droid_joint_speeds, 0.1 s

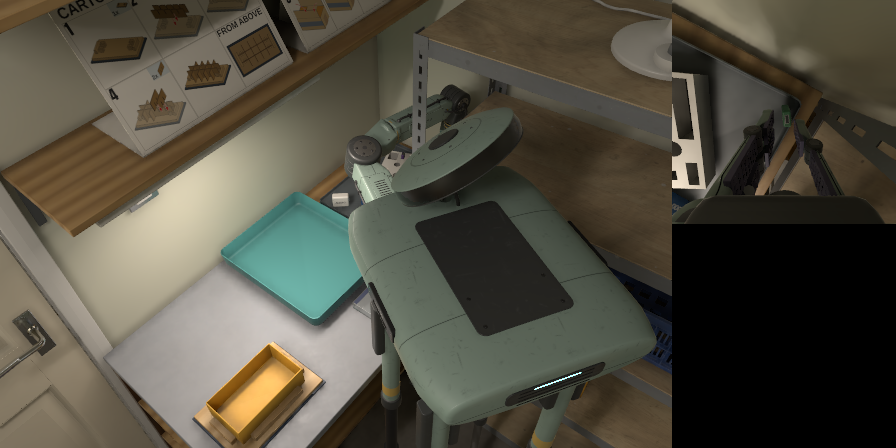R joints -10 104 92 83 -103 -84 -40, 725 -327 85, 4 -8 -100, -54 -84 4, 25. Torso joints 617. Base. Camera -563 380 1300, 68 -15 -71, -30 -95 -9

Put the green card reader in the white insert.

[0.02, 0.02, 0.03, 0.00, -0.02, 0.05, -0.06, 0.79, -0.002, 0.000, 0.000, 0.00]
